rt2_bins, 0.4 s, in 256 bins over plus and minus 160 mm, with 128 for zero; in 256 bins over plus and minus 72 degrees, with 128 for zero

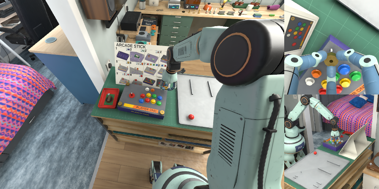R 501 121 105, 0 0 -100, -100 -1 0, 20, tips 0 -18 146, 15 9 145, -16 9 146. Base. Camera 43 219 673, 56 7 -83, 13 -99 0

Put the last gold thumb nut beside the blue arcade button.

0 127 128 119 128 128 128 247 128 128 128 128 128 128 128 128 128 128 128 128
